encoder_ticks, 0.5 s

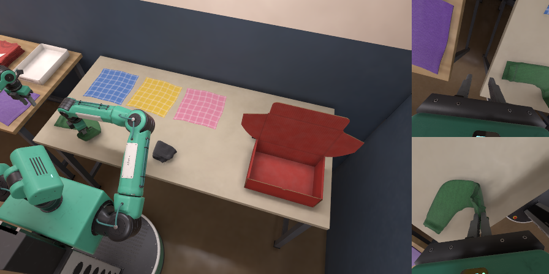R joints 111 -8 -97 86 110 -76 125, 456 216 913, 3 10 -99, -54 -83 -10, 5. L joints 117 79 -102 93 96 -105 23, 510 569 948, -1 -1 -100, 14 -99 1, 39. Torso joints 464. Base. Camera -66 -609 2019, 52 16 -84, 30 -95 1
3316,1958,946,3030,3300,1181,3466,5,3382,2948,890,3112,3145,858,2306,39,464,0,0,2048

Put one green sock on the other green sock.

3312,1916,976,2932,3303,1181,3331,3,3383,2948,891,3111,3146,856,2306,39,463,0,0,2048
